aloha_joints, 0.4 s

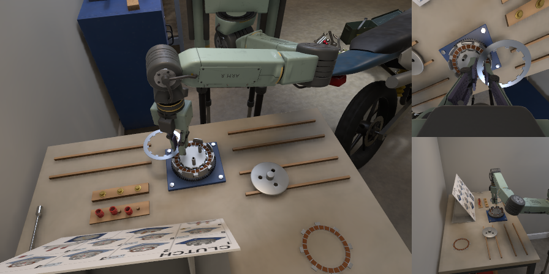R joints -37 106 74 109 70 100 118, 643 -150 121, 0 0 -100, -22 -97 0, 13. Torso joints 618. Base. Camera 1059 -29 661, -63 -7 -77, -7 100 -4
[-0.653, 1.844, 1.287, 1.894, 1.220, 1.741, 2.055, 0.11, 0.618, 0.000, 0.000, 0.000]

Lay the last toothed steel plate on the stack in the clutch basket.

[-0.852, 1.842, 1.293, 1.961, 1.212, 1.715, 2.265, 0.08, 0.618, 0.000, 0.000, 0.000]
